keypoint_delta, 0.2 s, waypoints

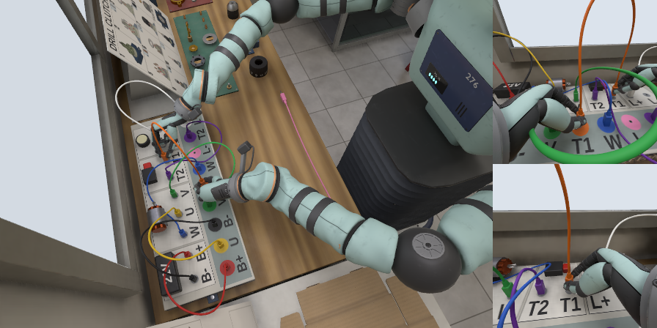R -231 685 378, -10 72 -69, -99 0 14, 0, tips 13 30 104, 13 49 105, 6 38 53. L -125 682 296, -39 72 57, 84 2 55, 0, tips 14 -31 104, 13 -50 105, 6 -38 53. Base. Camera 746, -3 89 45, 100 3 0

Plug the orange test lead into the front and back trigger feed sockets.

R500505500506501499497501500t505536479i508466478m499500501 L500506501505499502498499497t504466479i508535478m500500501
